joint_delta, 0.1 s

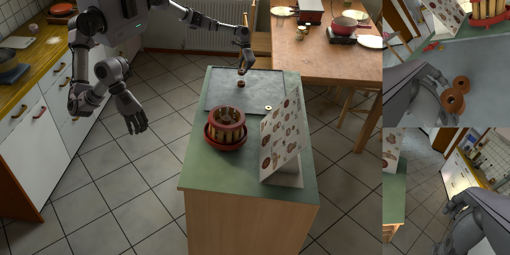R joints 24 36 124 31 -107 26, 500 -401 1167, 0 0 -100, 99 -17 0, 60, tips 15 9 125, 24 84 126, 5 84 125, -14 84 121, -36 84 110. L joints 12 50 61 87 -69 -51, 429 565 872, -12 -23 -96, -91 41 2, 28, tips 14 -15 124, 23 -71 125, 5 -44 65, -12 -41 57, -27 -39 53. Torso joints 784. Base. Camera 1196 -955 1929, -46 58 -67, 80 60 -3

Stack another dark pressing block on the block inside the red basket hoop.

R500500500500500500499t500500500i500500500m500499500r500499500l500500500 L469500611478503582485t503484498i499514496m500499498r500499499l500499498 B500500500
